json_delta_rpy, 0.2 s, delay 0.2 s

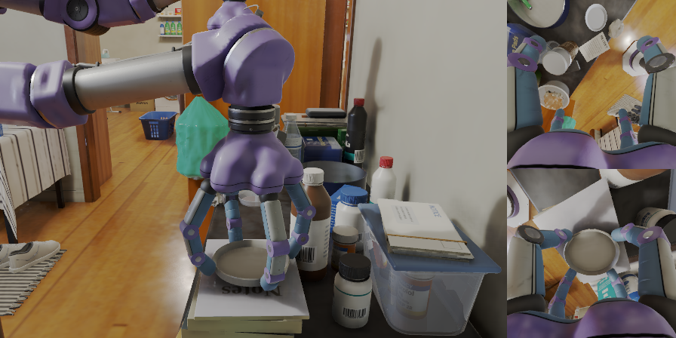R 657 -576 101, 0 0 -100, 16 -99 0, 103, tips 0 -60 179, 61 0 179, 0 62 179, -61 0 178. L 737 -11 300, 0 0 -100, -43 -90 0, 195, tips 0 110 179, 110 0 179, 0 -110 179, -110 0 179. Camera 543 -1074 389, 22 93 -30, 97 -22 1

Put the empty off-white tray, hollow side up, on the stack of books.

{"right": {"position": {"x": 0.2, "y": 0.9, "z": -4.6}, "rotation": {"roll": 0.1, "pitch": 0.5, "yaw": 0.0}, "grip": 0.45}}
